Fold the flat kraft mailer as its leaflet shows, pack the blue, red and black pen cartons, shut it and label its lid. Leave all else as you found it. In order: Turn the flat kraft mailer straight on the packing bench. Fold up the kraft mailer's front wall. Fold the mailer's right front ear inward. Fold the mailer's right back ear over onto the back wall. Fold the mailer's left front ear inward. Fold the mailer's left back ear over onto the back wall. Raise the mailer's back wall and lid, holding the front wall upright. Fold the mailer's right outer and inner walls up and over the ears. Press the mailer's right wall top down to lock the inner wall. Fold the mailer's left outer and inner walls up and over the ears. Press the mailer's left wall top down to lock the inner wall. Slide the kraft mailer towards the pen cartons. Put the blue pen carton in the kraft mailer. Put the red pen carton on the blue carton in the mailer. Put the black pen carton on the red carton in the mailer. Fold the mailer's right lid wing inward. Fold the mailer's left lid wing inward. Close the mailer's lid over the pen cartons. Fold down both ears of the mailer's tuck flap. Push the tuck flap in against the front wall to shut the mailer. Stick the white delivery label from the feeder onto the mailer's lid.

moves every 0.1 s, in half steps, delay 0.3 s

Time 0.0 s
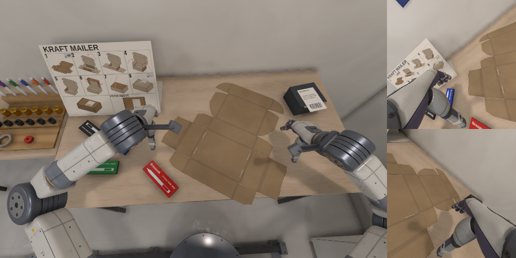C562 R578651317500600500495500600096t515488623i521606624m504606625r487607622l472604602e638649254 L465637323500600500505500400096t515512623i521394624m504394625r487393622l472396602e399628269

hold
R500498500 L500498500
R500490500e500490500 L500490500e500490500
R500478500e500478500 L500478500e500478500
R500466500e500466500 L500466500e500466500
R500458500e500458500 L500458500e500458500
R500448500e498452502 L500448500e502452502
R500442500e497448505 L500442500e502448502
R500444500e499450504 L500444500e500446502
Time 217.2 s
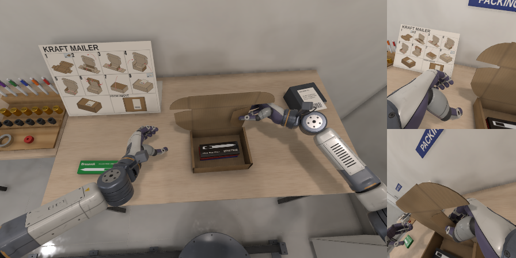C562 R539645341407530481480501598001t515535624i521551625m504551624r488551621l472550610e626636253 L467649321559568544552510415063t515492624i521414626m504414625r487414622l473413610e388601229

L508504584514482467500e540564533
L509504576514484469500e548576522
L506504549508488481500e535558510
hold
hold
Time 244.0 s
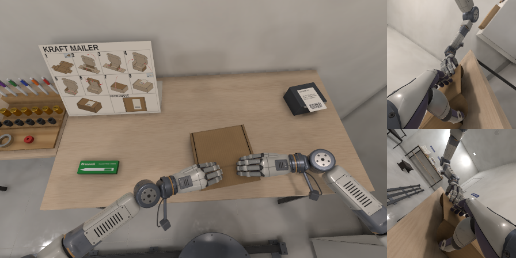C562 R547673299441578519420444478081t515499625i521594626m504595625r488595621l473593607e635641230 L509671292549579538417555493080t515501624i521406625m504406625r488405621l473407608e403633223

L502502500
R500504502 L496500502
L496500500
Rt500500501i501499501 L504500500
R500504500 L502502500
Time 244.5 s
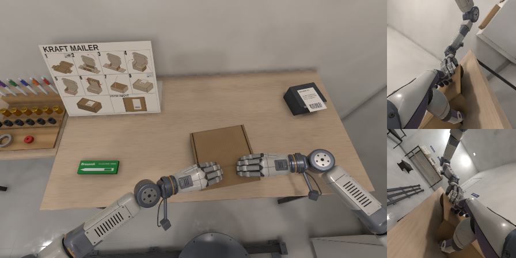C562 R546673299440578519420444478079t515500624i521594625m504595625r488595621l473593607e635641230 L509672292549579538417555493081t515501624i521406625m504406625r488405621l473406608e403633223

R502504500 L496500502
L496502502
Rt501500500 L504500500
R500504502 L504500500
R502504502 L496500500
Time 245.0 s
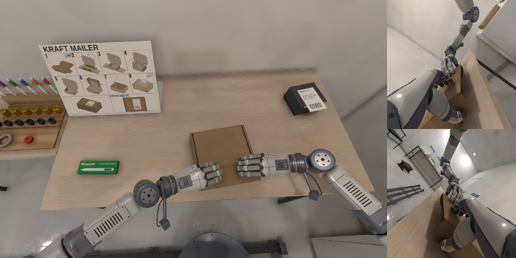C562 R547673299440578519420444478080t515500624i521595626m504595625r488595621l473593607e635641229 L509672292549579538417555493081t515501624i521406625m504406625r488405621l473406608e403633223

L496502500
Ri500497500 L504502500
R498504500t499500500 L504500502
L496500502
Ri500495500 L496500500
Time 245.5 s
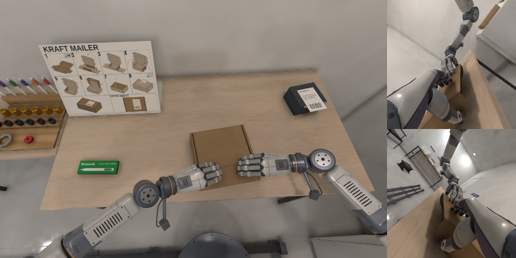C562 R547673299440578519420444478081t515500624i521596626m504595625r488595621l473593607e635641230 L509672292549579538417555493080t515501624i521406625m504406625r488405621l473406608e403633223

R496502500 L504500500
L504500500
R498504502 L496502502
R498504502i501496501 L496502500
Ri501495501 L504502500
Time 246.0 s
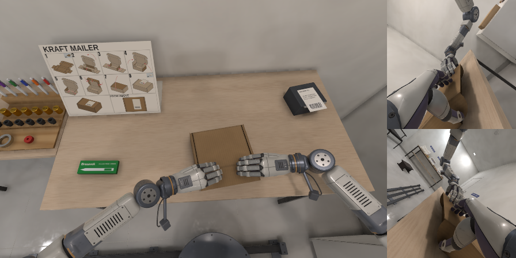C562 R546673299441578519420444478081t515499624i521595625m504595625r488595621l473593607e635641229 L509672292549579538417555493081t515501624i521406625m504406625r488405621l473406608e403634223

L504500500
R498504500t501500500 L496500502
L496500502e496494504
R498506500i500496501 L504502500
R500506502 L502500500
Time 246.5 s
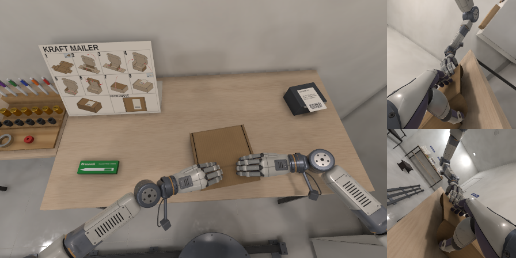C562 R546673299440578519420444478080t515499624i521594625m504595625r488595621l473593607e635641230 L509672292549579538417555493081t515502624i521406625m504406625r488405621l473406608e403634223

Rt500501500 L496500500
L496500502
R500506502 L504502502
L502502502
L496502500
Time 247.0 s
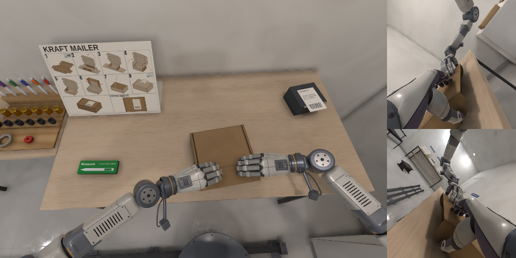C562 R546673299440578519420444478081t515499624i521595625m504595625r488595621l473593607e635641230 L508672292549579538417555493080t515501624i521406625m504406625r488405621l473406608e403633223

R500508502 L494506501
R500510504 L500510502
L502510502
L502506502
Rm500499500 Li500501501
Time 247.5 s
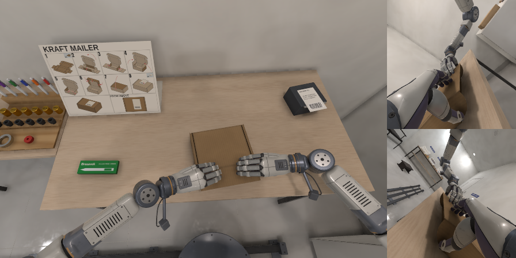C562 R547673299440578519420444477081t515499624i521595625m504595625r488595621l473593607e635641230 L508673292549579538417555493081t515501624i521405625m504406625r488405621l473406608e403633223

Ri500494501
hold
R498506502i500493501m500498500 L500502502
R498498502 L498500500i500502500
R498494500 L496496500
R500492500i500494501 L496492500i500503500
R502494498m500501500 L496492498
